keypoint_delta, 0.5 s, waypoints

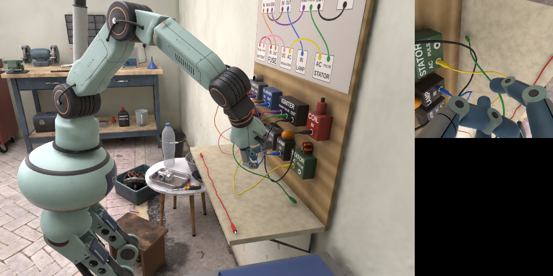R 146 364 750, 37 88 31, -93 35 11, 26, tips 0 29 103, 14 9 147, -15 9 147. Base. Camera 547, 0 37 93, 100 -1 0

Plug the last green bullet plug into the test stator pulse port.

R521560538509499486502502497t500500499i500500500m500500500 B500500500
